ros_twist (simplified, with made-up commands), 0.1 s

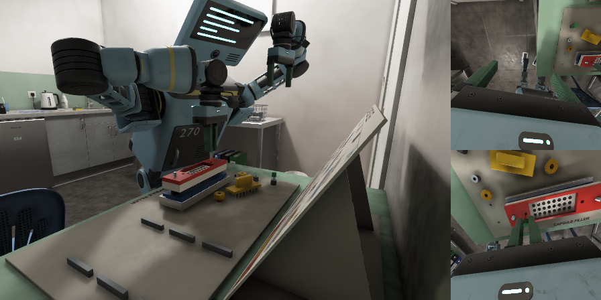R 375 -170 128, 0 0 -100, 26 -96 0, 13. L 371 177 322, 0 0 -100, 0 -100 0, 110. Base. Camera 898 -627 282, -69 69 -23, 70 71 2

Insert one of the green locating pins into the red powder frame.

right_twist: {linear: {x: 0.010, y: 0.009, z: -0.015}, angular: {x: 0.00, y: 0.00, z: 0.00}}
right_gripper: {position: 0.000}
left_twist: {linear: {x: 0.000, y: 0.000, z: 0.000}, angular: {x: 0.00, y: 0.00, z: 0.00}}
left_gripper: {position: 0.110}
cmd_vel: {linear: {x: 0.000, y: 0.000}, angular: {z: 0.00}}
